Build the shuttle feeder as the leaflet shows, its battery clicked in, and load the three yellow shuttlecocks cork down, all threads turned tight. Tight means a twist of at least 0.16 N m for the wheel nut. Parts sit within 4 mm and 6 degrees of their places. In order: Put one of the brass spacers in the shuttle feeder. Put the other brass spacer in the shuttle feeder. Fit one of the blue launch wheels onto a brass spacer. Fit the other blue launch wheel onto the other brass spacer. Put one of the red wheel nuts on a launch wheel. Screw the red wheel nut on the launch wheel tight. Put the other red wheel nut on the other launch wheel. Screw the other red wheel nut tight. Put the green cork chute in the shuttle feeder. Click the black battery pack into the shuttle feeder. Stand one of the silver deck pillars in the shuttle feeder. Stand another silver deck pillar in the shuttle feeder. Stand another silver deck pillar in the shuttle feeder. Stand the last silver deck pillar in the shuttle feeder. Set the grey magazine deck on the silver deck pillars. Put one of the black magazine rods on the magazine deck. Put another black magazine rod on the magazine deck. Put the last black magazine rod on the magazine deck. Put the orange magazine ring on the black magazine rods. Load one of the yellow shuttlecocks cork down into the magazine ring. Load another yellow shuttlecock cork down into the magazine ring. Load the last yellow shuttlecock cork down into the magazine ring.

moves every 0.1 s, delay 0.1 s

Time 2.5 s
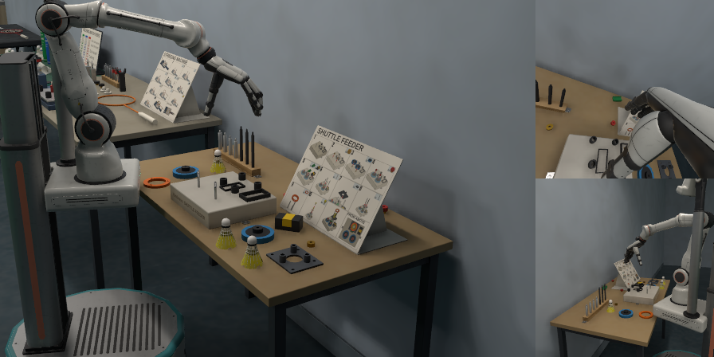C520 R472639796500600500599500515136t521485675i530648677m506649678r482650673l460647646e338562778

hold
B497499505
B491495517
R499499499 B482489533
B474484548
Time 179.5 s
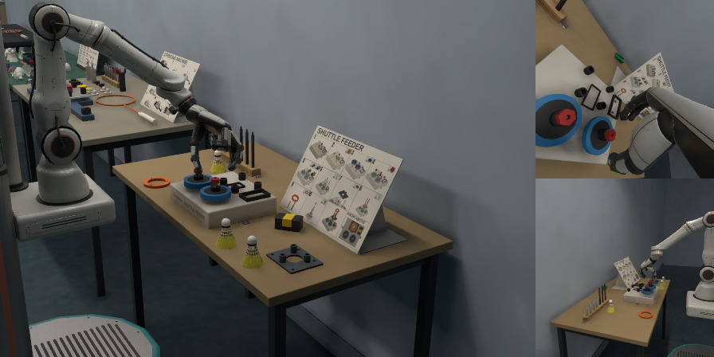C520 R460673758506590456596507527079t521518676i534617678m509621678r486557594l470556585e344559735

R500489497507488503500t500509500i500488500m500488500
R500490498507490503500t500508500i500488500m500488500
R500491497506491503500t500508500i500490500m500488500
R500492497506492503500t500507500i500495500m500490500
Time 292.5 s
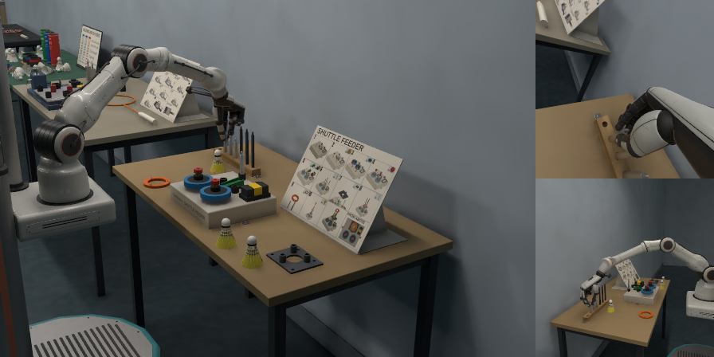C520 R458692904500600500537500593005t522553676i534578678m509580678r486557587l471556578e390597792

R500476498r500501496l500501497
R499471497t501506498i499496498m500496498r499501496l500501497
R499466493t501507498r499501496l500501497
R498461487t501506498i499497499
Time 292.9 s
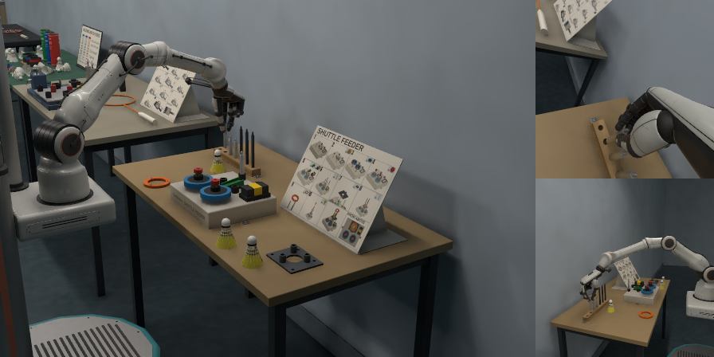C520 R458682903500600500536500593005t522553676i534578678m509580678r486558583l470558575e389595791

R497460478t501507498r500502498l500501498
R495462468500500500500t501508498i498496499l500501499
R493470460t501509498i498495499m500495498r500502499
R493477453i499495498
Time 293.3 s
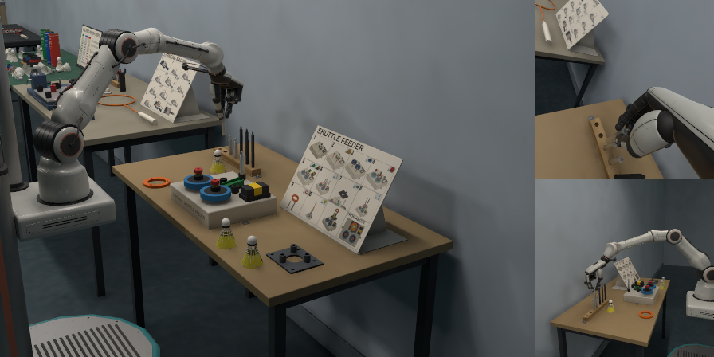C520 R456666893500600501537499593005t522553676i534578678m509580678r486560580l469559573e385584783

R492486448500500501500t501509497i499494498r499501499
R492493446
R492497446
R492499446
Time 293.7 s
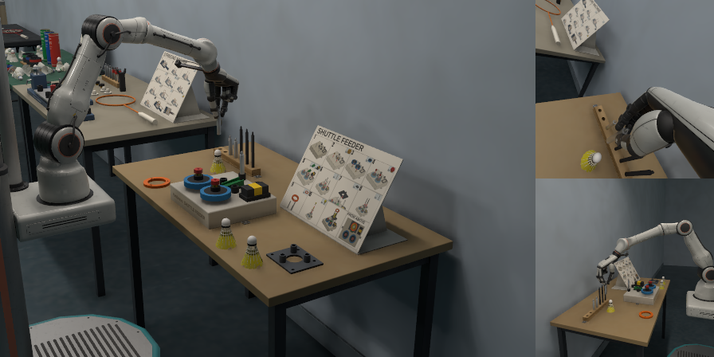C520 R453661871501600502537497593005t522553676i534578678m509581678r485561580l469559572e376571767

R493500444
R495500444
R497500445
R500500445499500501500
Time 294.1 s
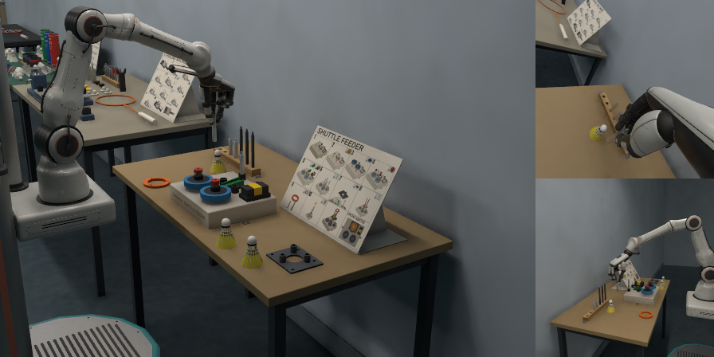C520 R451661845501600503537497593005t522553676i534578678m509580678r485561580l469559572e366563751

R503500445
R507500445
R512500446
R517500448499500500500
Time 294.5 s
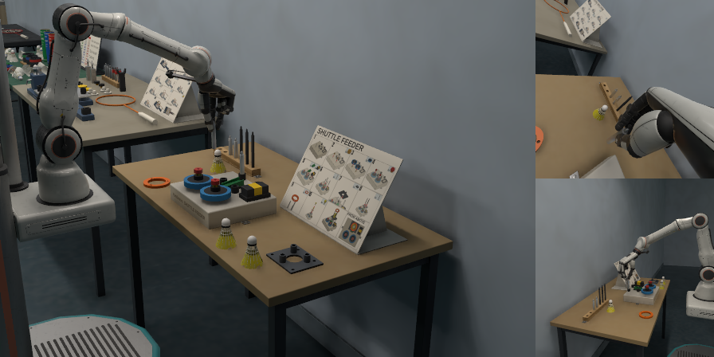C520 R453661824501600503537497593005t522553676i534578678m509580678r485561580l469559572e361561744

R522500451
R527501453
R532501456
R536501459
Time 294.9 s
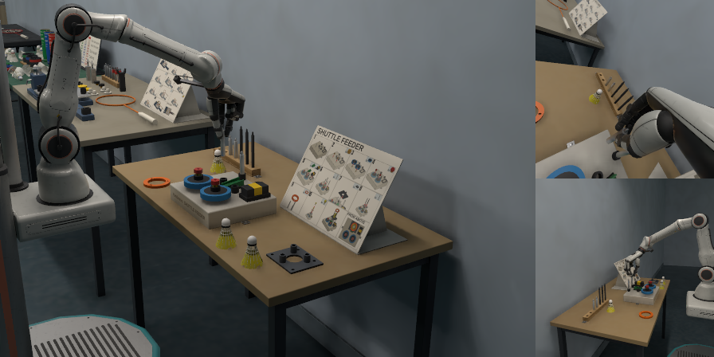C520 R466661802501600503537496593005t522553676i534578678m509580678r485561580l469559572e365561741

R539502461
R540504463500500500500
R538507466
R535511468
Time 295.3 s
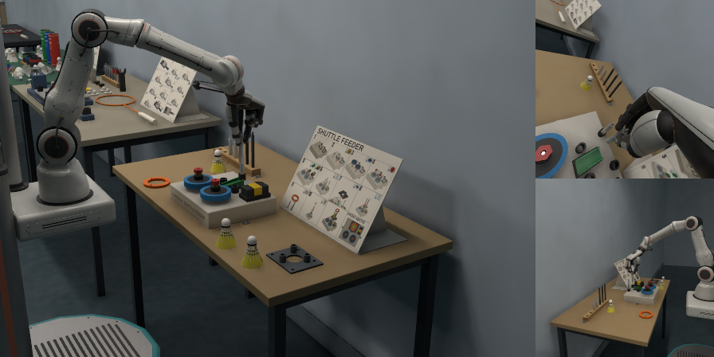C520 R481662788500600504537496593005t522553676i534578678m509580678r485561580l469559572e375564739

R529516474
R520520482
R511519490
R504513495
